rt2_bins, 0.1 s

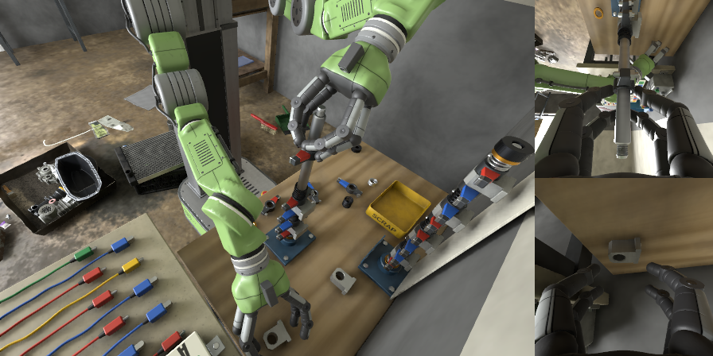R 674 -363 776, 66 -15 -74, 23 97 1, 64, tips 19 -40 147, 18 40 147, -18 40 146, -18 -40 147. L 537 -201 1044, -2 -67 -75, 100 -3 0, 24, tips 18 19 146, 18 -20 146, -18 -7 142, -18 8 142. Base. Camera 694 -448 1285, -46 48 -75, 68 73 5

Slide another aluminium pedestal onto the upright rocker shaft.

0 128 128 128 128 128 128 126 128 128 128 128 128 128 128 128 128 128 128 128 128 128 112 128 128 128 237 128 129 129 128 127 128 128 128 129 128 130 129 128 128 128
